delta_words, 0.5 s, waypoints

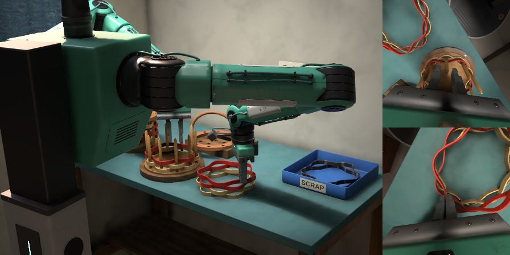R 130 688 1513, 0 100 0, -13 0 99, 2. L -78 602 1663, 0 100 -1, -100 0 -1, 24. Base. Camera 746, -1 32 95, 100 4 0

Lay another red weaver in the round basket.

R left 1 up 14 tipaway 0 close 2 L left 14 up 90 away 42 tipaway 0 B500500500
